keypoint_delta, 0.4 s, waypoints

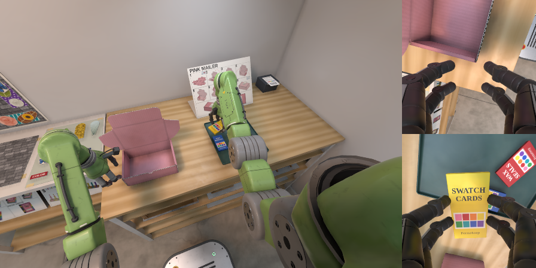R 98 607 572, 0 100 1, 59 1 -80, 50, tips 18 -33 146, 18 34 146, -18 34 146, -18 -32 146. L -347 578 287, 4 98 20, 48 15 -86, 40, tips 18 28 146, 18 -28 147, -18 -28 146, -18 28 147. Base. Head -19 50. Camera 1540, 0 77 64, 100 0 0

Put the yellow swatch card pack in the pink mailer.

R363495421518501492480500503t500515496i500479494m500480495r500521495 L500500499502501498497499505t500501500i500500500m500500500r500500500 B500500500 E500500
